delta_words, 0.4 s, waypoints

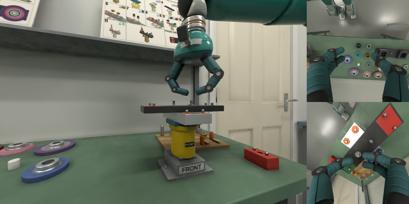R 95 -16 256, -1 100 1, -85 -1 52, 18, tips 0 -18 129, 12 17 131, -12 17 131. L -268 -74 55, 1 100 1, -96 1 -27, 64, tips 0 41 145, 12 -40 147, -12 -40 147. Base. Head -18 0. Camera 159, 0 0 100, 100 0 0

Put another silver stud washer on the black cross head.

R right 15 up 2 away 44 cw 19 open 1t500500500i500500500m500500500 L right 0t500500500i500501500m500501500 B500500500 E500500
